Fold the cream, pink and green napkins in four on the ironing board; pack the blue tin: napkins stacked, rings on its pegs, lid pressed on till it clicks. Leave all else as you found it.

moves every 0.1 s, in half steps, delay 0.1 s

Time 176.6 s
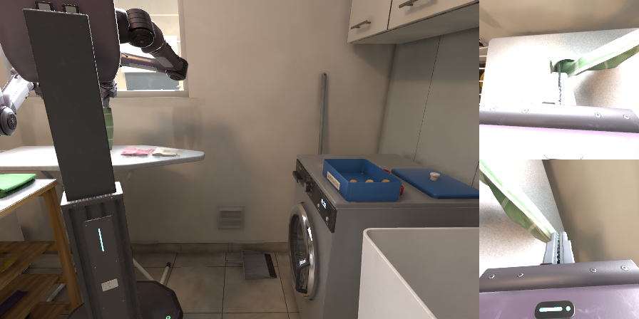C517 R324531590460578548523458588001e427486568 L280531565481578559597525498002e304529455

R504498499500500500500 L504498499500500500500 B500500500
hold
hold
hold
hold
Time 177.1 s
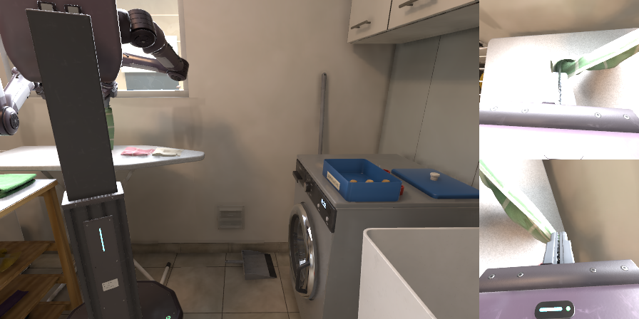C517 R325531590460578548523458588001e427486568 L281531565481578559597525498002e305529454

hold
hold
hold
hold
hold
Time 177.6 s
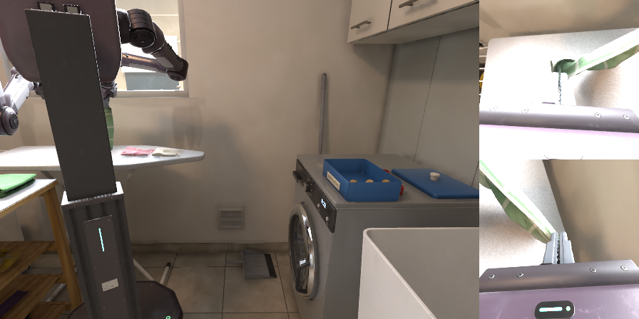C517 R325531590460578548523458588001e427486568 L281531565481578559597525498002e305529454

L496500499
hold
hold
hold
hold
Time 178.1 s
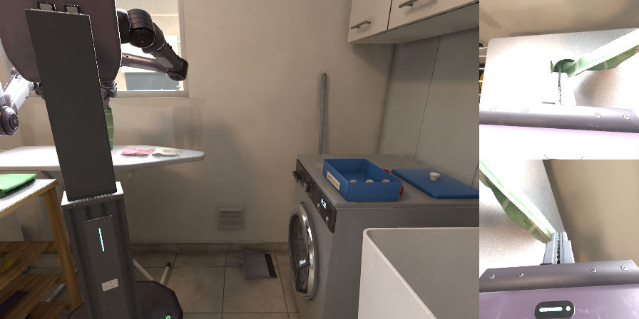C517 R325531590460578548523458588001e427486568 L281531565481578559597525498002e304529454

hold
hold
hold
Re496508497
Re492534485
Re489558472
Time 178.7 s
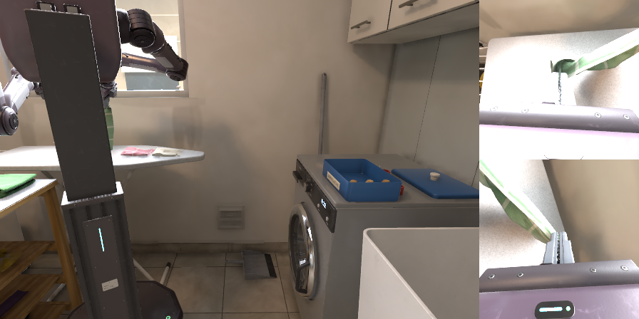C517 R325531590460578548523458588001e427486567 L281531565481578559597525498002e304529454

Re484568463
Re479568458
Re473568453
Re470564450
R500498498e467562446
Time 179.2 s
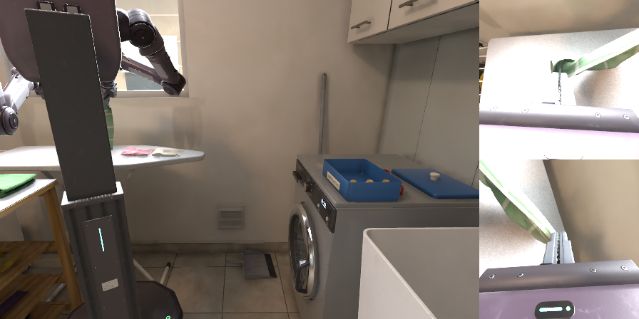C517 R325531590460578548523458588001e423504557 L281531566481578559597525498002e304529454

Re461558441
Re457554440
Re458546438
Re462540439
Re467532442
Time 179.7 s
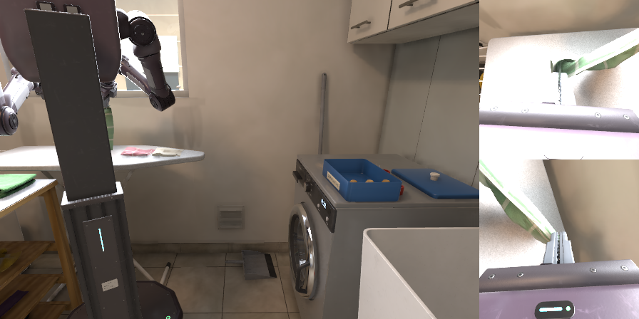C517 R325531590460578548523458588001e412519540 L281531565481578559597525498002e304529454

Re476524449
R502498498e489514470
hold
hold
hold
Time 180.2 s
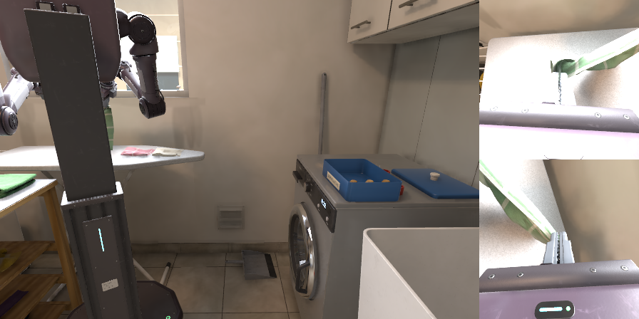C517 R325531590460578548523458588001e407525528 L281531565481578559597525498002e304529455

hold
hold
R503490519502506500500 L494494534492508513500
R505484541502514502500e500490522 L490488569484516524500
R505484554502516502500 L487486587481518527500
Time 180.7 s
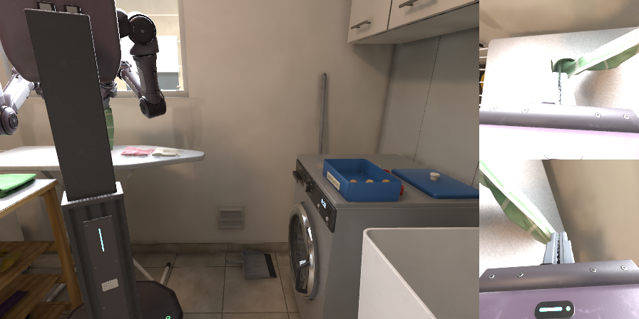C517 R325530591461578549525458587001e407524529 L281530568480579558596528495002e301528458

R505484554502516502500 L489488587481518527500
R508480550504516503500 L492486584481520527500
R508478546504518503500 L493482580483520528500
R508480546502518500500 L491480580483520528500
R508480548502516500500 L488482581481520527500
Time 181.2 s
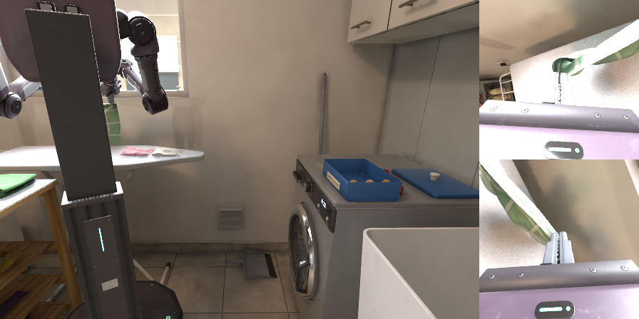C517 R326527606467577555539458582001e407521537 L278527592470582548583547471002e288516482

R506482550504516503500 L488484583481520527500
R508484548504516503500 L486486581483518528500
R510494536500516500500 L487494563484516524500
R511510518496514499500 L487508538483512515500
R508536487492508499500 L488536498482504499500
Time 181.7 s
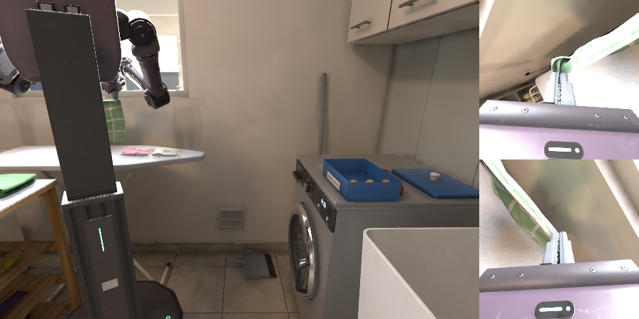C517 R327524618474576560551459575001e407516545 L276525614459582541564557449002e286496504

R508560463486504500500 L490560462484496485500
R509570447482504501500 L492574442489492482500
R508570441480504501500 L493572436494490485500
R509568437479506503500 L493570432498490486500
R509566435479506503500 L494568430500490488500
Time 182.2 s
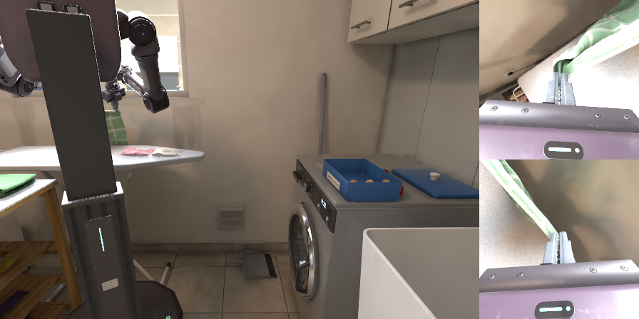C517 R327539609475583549555471578001e408521537 L276540606468590531570544444002e289501501

R511564433479508503500 L496564428502488490500
R512562431479510503500 L496562428500486490500
R510560429482510501500 L494560426498486489500
R510558429482508499500 L495558424498486488500
R512558427482508497500 L495558422498484486500
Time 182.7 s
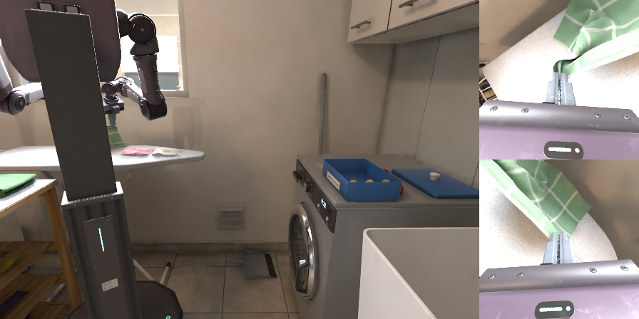C517 R329557591474590534561488578001e409527523 L277557588477593529580535452002e290516483

R512556427483508495500 L495558424494484485500
R512554429481506491500 L494556426489486484500
R511554433480506485500 L494552430485488483500
R512552439477504478500 L495550436478492484500
R512548441474502473500 L494546438472494487500
